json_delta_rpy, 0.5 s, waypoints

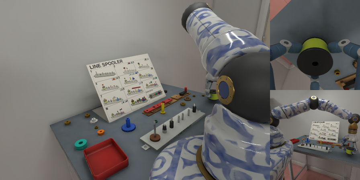R 97 -579 839, 0 -1 -100, 100 0 0, 49, tips 0 -33 137, 29 16 137, -28 16 136. Base. Camera 131 288 1185, 43 -83 -35, -90 -43 -8

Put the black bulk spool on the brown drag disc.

{"arm": {"position": {"x": 62.0, "y": 134.8, "z": 52.5}, "rotation": {"roll": 0.2, "pitch": -0.3, "yaw": 11.0}, "grip": 0.24, "thumb": {"thumb_x": 0.0, "thumb_y": 8.7, "thumb_z": -3.2}, "index": {"index_x": -11.2, "index_y": -6.3, "index_z": -4.8}, "middle": {"middle_x": 10.9, "middle_y": -6.2, "middle_z": -4.6}}, "base": {"forward": -0.1, "left": 0.0, "turn_left": 0.0}}
